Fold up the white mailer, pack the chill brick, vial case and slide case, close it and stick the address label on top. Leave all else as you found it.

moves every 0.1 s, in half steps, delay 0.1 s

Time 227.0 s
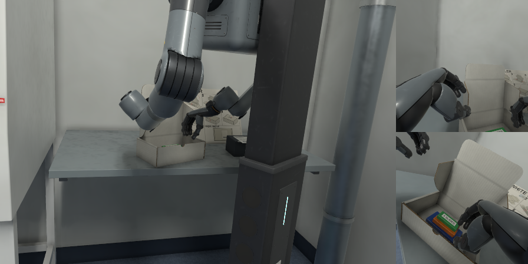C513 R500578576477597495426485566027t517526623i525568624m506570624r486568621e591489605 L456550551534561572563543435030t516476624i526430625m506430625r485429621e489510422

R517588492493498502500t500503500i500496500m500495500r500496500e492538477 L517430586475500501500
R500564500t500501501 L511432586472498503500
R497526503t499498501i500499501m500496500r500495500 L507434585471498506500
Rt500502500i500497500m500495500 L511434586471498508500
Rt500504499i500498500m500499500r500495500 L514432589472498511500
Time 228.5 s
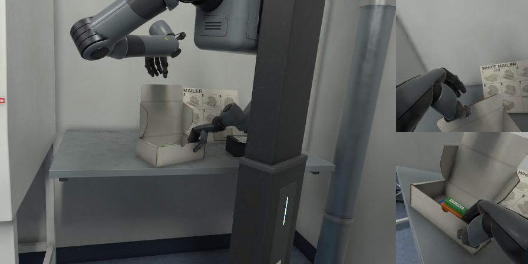C513 R503592575474596491426486565000t517543621i525558624m506556623r487555621e592494600 L463518592523589538562517423030t516476624i526430625m506430625r485429621e428493473

R500506500t503522489i499482493m500494498r500498500
R500508500
R500510500
hold
hold
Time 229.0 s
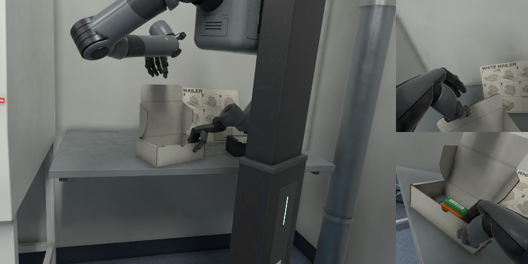C513 R503592575473596491426486565000t517543621i525558624m506555623r487554621e592494600 L463518591523589538562517423030t516476624i526430625m506430625r485429621e428493473

hold
L498500501
L495500503
hold
hold
hold
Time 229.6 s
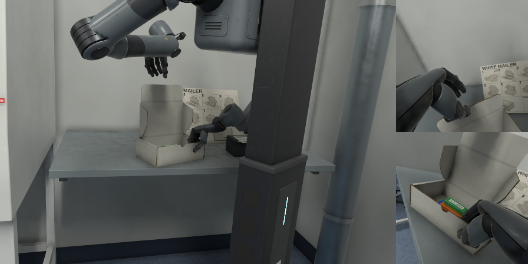C513 R503592575473596491426486565000t517543621i525558624m506555623r487554621e592494600 L463518592523589538562517423030t516476624i526430625m506430625r485429621e428493473

L490514506t500499500i500501500m500501500r500502500
L485528510t500496500i500502500m500503500r500503500
L488540507t501495499m500501500r500504500
L495548503t501487497i500506499m500504499r501506500
L500552500t500497500i500504500m500505500r500504500
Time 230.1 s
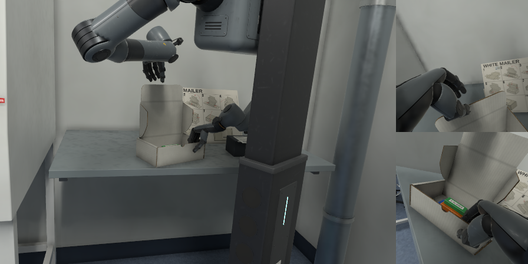C513 R503592575473596491426486565000t517543621i525558624m506555623r487554621e592494600 L461526593523589538562517423021t517470623i525433624m506432625r486433621e430495472

L502550501t499500500i500501500m500501500r500503500
L500532500498500499500t501491498i500505499m500503499
Lt500501500i500501500m500501500
Lt501495499i500503500m500503500
Lt501490497i500506498m500505499r500502500
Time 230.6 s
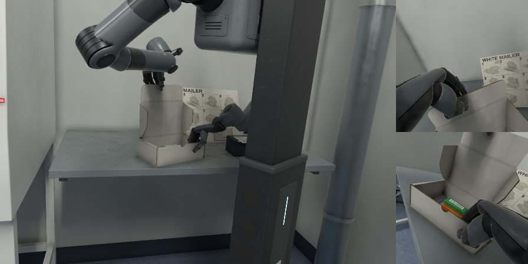C513 R503592575473596491426486565000t517543621i525558624m506555623r487554621e592494600 L461532593524590538562516423012t517466622i525437624m506436624r486436621e432498471

Rt503521490i498481492 Lt500503501i500500501m500499500
L498500501t500496499i500503499m500502499
Lt501492497i500505498m500503499r500502500
Lt501487495i499508497m500505498r500502500
Lt499508502i500495501m500500501
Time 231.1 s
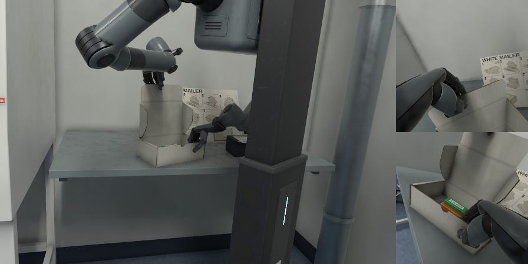C513 R503592575473596491426486565000t517543621i524558624m506555623r487554621e592494600 L461532593524590538562516423001t518459621i525442623m506440623r486439621e432498471

Lt500503501i500498501m500498501r500503500
Lt501491497i500505499m500501500
Lt503476489i499514495m500506497r500501500
Lt503477489i499514495m500507497r500501500
Lt503480491m500506498r500502500
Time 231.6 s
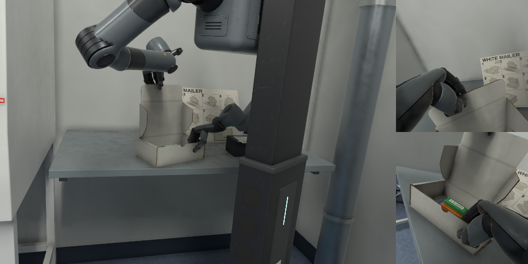C513 R503592575473596491426486565000t517543621i524558624m506555623r487554621e592494600 L461532593524590538562516423000t518456620i525441623m506442623r486442621e432498471

Li499514494
Li499515494m500506498r500502500
Lt503480490i499516493m500507497r500505498
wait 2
L507502491512500510500e510512480
L514504481526500520500e526528460
L520504474531500523500e537536450
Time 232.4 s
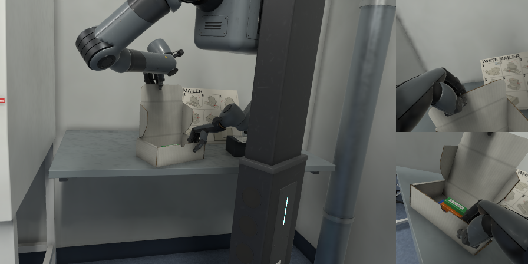C513 R503592575473596491426486565000t517543621i524558624m506555623r487554621e592494600 L462533591517587546560527425000t518456620i525442623m506443623r487444621e434501467

L520506474529500523500e541536451
L517508476529500523500e544534454
L517508478530500525500e544530456
L517510478530500525500e542524460
L517512476529500523500i499518493m500507497r500502499e535518466
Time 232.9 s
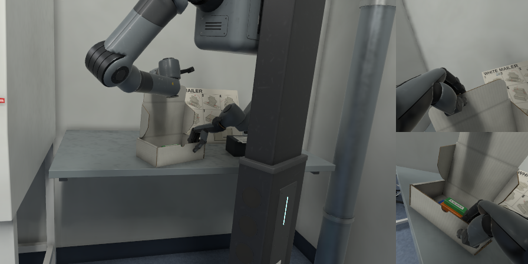C513 R503592575473596491426486565000t517543621i524558624m506555623r487554621e592494600 L467533585499573568551559437000t518455620i525441624m506443623r487445620e445509455

L517514476529500523500e524510475
Rt502520490m500494497 L517520478529500523500e512504487
L519530476527500522500e505502497
L520542474524500519500t502482491i498520491
L517554478517500515500
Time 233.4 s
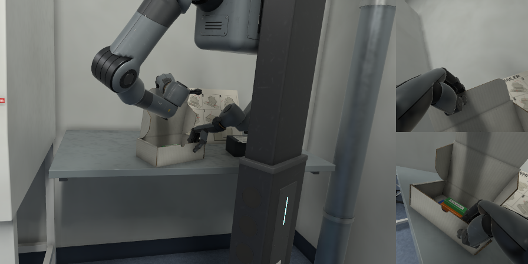C513 R503592575473596491426485565000t517543621i524558624m506555623r487554621e592494600 L473537579486551585536582456000t519452619i525439625m506442624r487444620e449510451

L511562484509500511500t501485493i499517493m500507497
L507562491505502505500t500491496i499516494m500507497r500504499
L501556498t500495498i499513496m500507497r500504499
L497540503498500499500t500496498i500504499m500504498r500505498
L498528501t501495498i500497501m500502500r500504498
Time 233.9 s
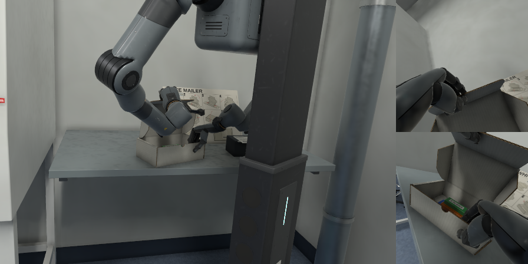C513 R503592575473596491426485565000t517543621i524558624m506555623r487554621e592494600 L476546575484544588530587462000t518455620i525440624m506438625r486437623e450512453

L498522501t502495497i500495501m500501499r500504498
L497522503t502494497i500497500r501506499
L494524507t502495497i500498500m500502499r500506499
L492528508t502496497i500497500m500501499r500505498
L491530510t501507500i501493500m500496499r500497499
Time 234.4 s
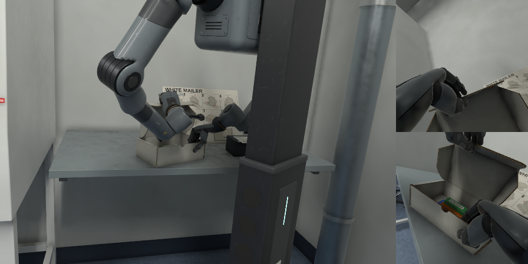C513 R503592575473596491426485565000t517543621i524558624m506555623r487554621e592494600 L476550575483543588529588463008t518458621i525435625m506433626r485431623e451513455

L488532513t500506500i500498500m500501498r500503498
L485532517t500516502i500495500m500498498r500501498
L482530518t499515502i500499500m500500498r500506497
L482530520t499518502i501494500m500494500r500502497
L482528518t499509502i500496500m500496501r500504497
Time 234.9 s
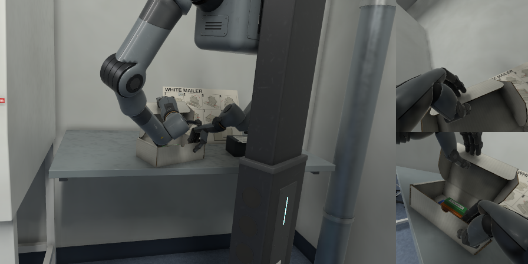C513 R503592575473596491426485565000t517543621i524558624m506555623r487554621e592494600 L473557578483544588530588462032t518477623i526429625m506429624r485424621e452514460

L486518513t499503501r500504498
Lr500506499
hold
L496502501497498497500t500501500i500498500m500498500r500504500
L501494496493498494500t500502500m500497500r500502500
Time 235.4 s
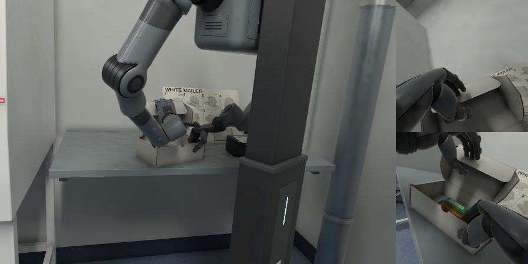C513 R503592575473596491426486565000t517543621i524558624m506555623r487554621e592494600 L472558579484545588530587461039t517481624i526425625m506426625r485425620e452514461

L505484489490500491500m500498500r500502500
Rt502520491i498481491 L508478486489500488500t500504500i500497500m500497500r500499500
L508474486485500485500t500502500i500498500m500499500r500499501
L508470486482498484500t500505500i500495500m500495500r500495501
L508464486480498484500t500502500i500499500m500499500r500498501
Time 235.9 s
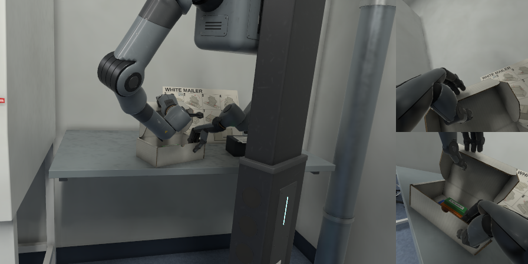C513 R503592575473596491426486565000t517543621i524557624m506555623r487554621e592494600 L475553576488555583538580453045t517484624i526422625m506422625r485423621e452513454

L514458481480500482500t500505500i500495500m500495500r499494500
L519452478480500482500t500502500i500498500m500498500r500497500
L519450476480500482500t500505500i500495500m500495500r499494500
L519454476482500484500r500497500
L513472485488500490500
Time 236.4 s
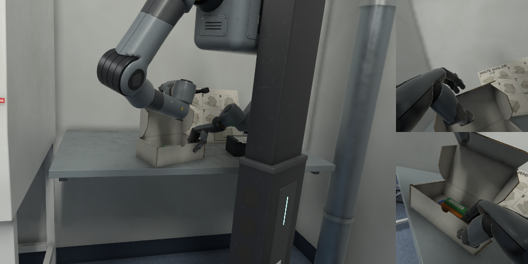C513 R503592575473596491426486565000t517543621i524557624m506555622r487554621e592494600 L481541569499572569550560438058t516490624i527416625m506416625r484415621e456511440

hold
hold
hold
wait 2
R501508498t501510496i499490496m500497499
R501506498t500499500i500499500m500499500
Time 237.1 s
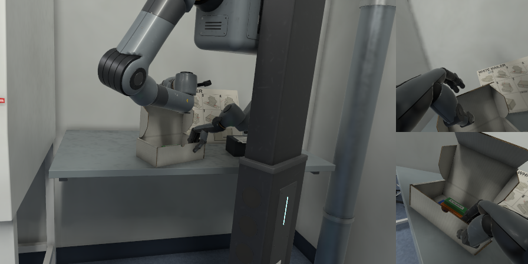C513 R503592575473596491426486565000t517542621i524557624m506555623r487554621e592494600 L481540568500573568551559437060t516491624i527415625m506415625r484414621e456511439

R500504500i500501500m500501500r500501500
R501502498
R501500498t500500499m500501500r500502500
R501496498
R500496500t500492501i501506500m500507500r499508500
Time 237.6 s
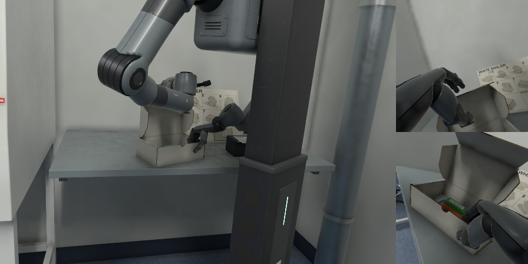C513 R503592575474596491425486565001t517540621i525560624m506556623r487555621e592494600 L481540568500573568551559437060t516491624i527415625m506415625r484414621e456511439

R500490500i500505500m500505501
R500468500t500488502i501509500m500508501r499511500
R501446498t500493501i500503500m500504501r499506500
R501434498t500494501i500503500m500505501r500505500e513462520
R503438497504500501500t500498501i500499501m500502501r500501500 L496496505500502500500t500501500i500499500m500499500
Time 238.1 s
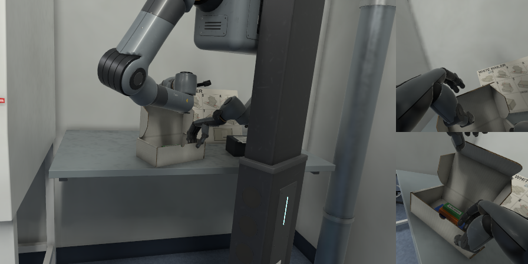C513 R503582574474596491425486565021t517528623i525567624m506565624r486567621e595488603 L481540568500573568551559437060t516491624i527415625m506415625r484414621e456511439

R511468482515498506500 L481482532498508501500e472496525
R522500465528496510500t500501500m500499500r500499500 L462466562493516502500t500502500i500498500m500498500r500499500e448490552
R529516456534496512500i500498500 L455456579489518501500m500499500e436484571
R529520456536496512500i500498500r500498500 L458454582485514500500t500502500i500498500m500498500r500498500e435476583
R527524458535494514500t500501500m500499500 L468456583481506503500e440474602
